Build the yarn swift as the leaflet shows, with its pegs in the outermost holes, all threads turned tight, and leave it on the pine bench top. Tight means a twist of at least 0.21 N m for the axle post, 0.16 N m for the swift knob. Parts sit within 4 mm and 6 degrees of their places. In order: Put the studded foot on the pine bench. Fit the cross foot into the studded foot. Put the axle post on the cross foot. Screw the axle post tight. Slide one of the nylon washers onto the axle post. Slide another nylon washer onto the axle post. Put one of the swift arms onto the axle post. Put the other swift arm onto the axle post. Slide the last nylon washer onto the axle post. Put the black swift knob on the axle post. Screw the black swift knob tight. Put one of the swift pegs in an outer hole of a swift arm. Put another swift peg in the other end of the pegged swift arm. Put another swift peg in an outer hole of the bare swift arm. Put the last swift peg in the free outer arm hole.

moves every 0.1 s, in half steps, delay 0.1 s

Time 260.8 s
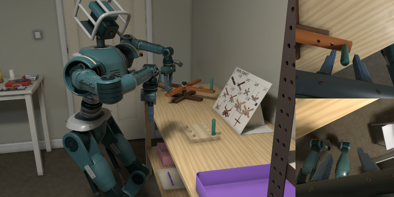C517 R499626567500600501497501400058e464572500 L529630720500600500440500420040e462561750

L500458500e489504501
L501452497e492506502
L505454484e508508502
L514466463500504500500
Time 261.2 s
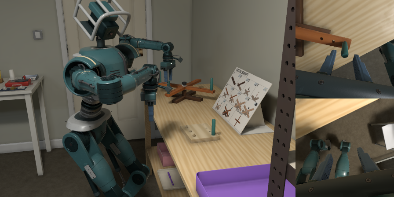C517 R499626567500600501497501400058e464573500 L529622719500600500440500420040e460562750

L527486427500510500500
L539504398498514501500
L546512381498514501500
L546512381500514500500
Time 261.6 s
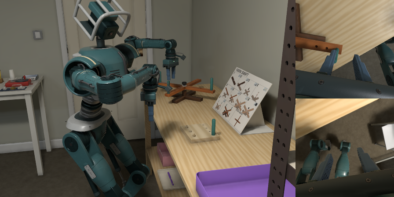C517 R499626567500600501497501400058e464572500 L534618706500600500436500424040e473565750

L545512379500514500500
L546512381499514498500
L546512378499516498500
L545510379498516501500e619550417
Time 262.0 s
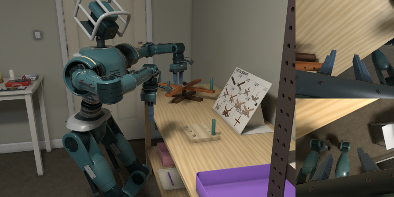C517 R499626567500600501497501400058e464572500 L543620681500600500428500430040e501576742

L546510381498514501500e604538411
L546510381499514498500
L543512380499516498500
L544512377500516500500e573512394
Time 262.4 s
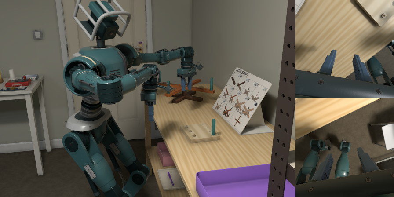C517 R499626567500600501497501400058e464572500 L552622656500600500421500438040e524586724

L545512379500516500500e563494392
L546510381499516498500e551492391
L545510379497516499500
L544512382497514499500
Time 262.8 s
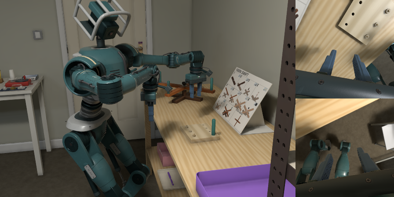C517 R499626567500600501497501400058e464572500 L561625631500600500415500448040e537586700

L546512381499514498500
L546512381499516498500
L546518381497516499500
L542528392497514499500
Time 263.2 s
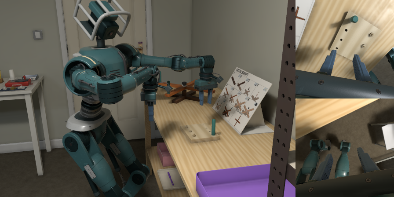C517 R499626567500600501497501400058e464572500 L570627606500600500410500457040e542586675

L527540431499510498500
L514546470499504498500
L506534494
hold
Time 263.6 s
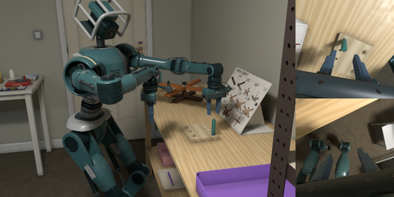C517 R499626567500600501497501400058e464572500 L576634591500600500407500464040e540586657

hold
hold
L501510502
L501520502
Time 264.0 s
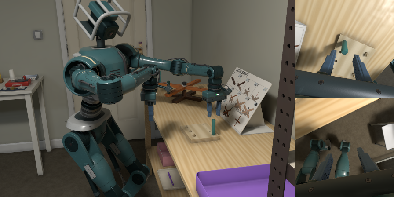C517 R499626567500600501497501400058e464572500 L576636590500600500407500463040e540587657

L500530500
L502536499
L502540499
L500538500
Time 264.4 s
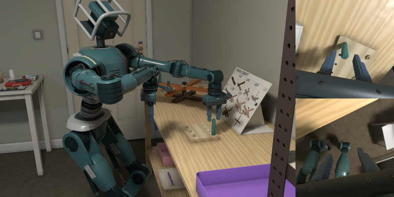C517 R499626567500600501497501400058e464572500 L576642591500600500407500463040e540590657

L500530500e500504500
L500520500e500502500
L500510500
hold
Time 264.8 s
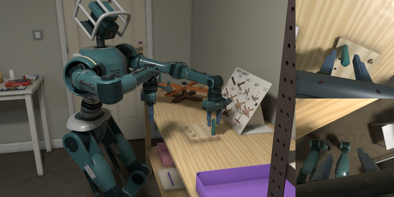C517 R499626567500600501497501400058e464572500 L576648591500600500407500463040e539592656

L500500500
L500500500500500500460
hold
hold
